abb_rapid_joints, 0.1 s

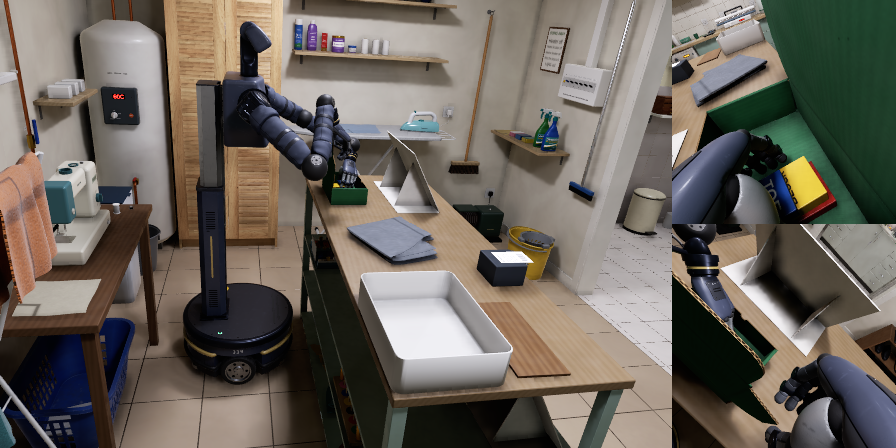R joints 49 39 -38 136 56 -115 56, 400 -153 235, -21 -4 -98, 96 19 -21, 25, tips 15 27 124, 21 67 126, 4 67 125, -12 67 122, -27 70 109. L joints 58 31 -80 78 109 -62 -50, 466 47 26, -32 -7 -94, -5 100 -6, 77, tips 15 0 125, 21 -92 126, 4 -92 125, -13 -93 122, -27 -92 108. Torso joints 784. Base. Camera 56 -2080 769, 17 90 -40, 98 -16 7
T_ROB_R: MoveAbsJ [49.1,38.9,-38.3,136.1,56.5,-115.0,55.7], vmax, fine, tool0;
T_ROB_R: g_MoveTo 25.0;
T_ROB_R: Set_thumb [15.4,26.7,123.8];
T_ROB_R: Set_index [21.0,66.7,125.6];
T_ROB_R: Set_middle [4.2,66.6,125.5];
T_ROB_R: Set_ring [-12.3,67.0,121.7];
T_ROB_R: Set_little [-27.5,69.7,109.0];
T_ROB_L: MoveAbsJ [58.2,30.7,-80.0,78.0,109.0,-61.7,-50.1], vmax, fine, tool0;
T_ROB_L: g_MoveTo 76.9;
T_ROB_L: Set_thumb [15.1,-0.2,124.9];
T_ROB_L: Set_index [20.5,-92.2,125.6];
T_ROB_L: Set_middle [4.3,-92.0,124.9];
T_ROB_L: Set_ring [-12.5,-93.1,121.5];
T_ROB_L: Set_little [-27.2,-91.8,108.2];
Set_torso [783.9];
Set_base [0.0,0.0,0.0];

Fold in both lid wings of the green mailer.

T_ROB_R: g_MoveTo 25.8;
T_ROB_R: Set_thumb [15.5,26.3,123.9];
T_ROB_R: Set_index [21.0,67.4,125.4];
T_ROB_R: Set_middle [4.3,67.3,124.8];
T_ROB_R: Set_ring [-12.4,67.0,121.7];
T_ROB_R: Set_little [-27.4,69.6,108.9];
T_ROB_L: MoveAbsJ [60.0,32.1,-79.2,81.0,109.0,-63.0,-47.2], vmax, fine, tool0;
T_ROB_L: g_MoveTo 75.8;
T_ROB_L: Set_thumb [15.2,-1.7,124.8];
T_ROB_L: Set_index [20.4,-91.8,125.6];
T_ROB_L: Set_middle [4.3,-92.1,124.9];
T_ROB_L: Set_ring [-12.4,-93.9,121.4];
T_ROB_L: Set_little [-27.8,-94.2,107.2];
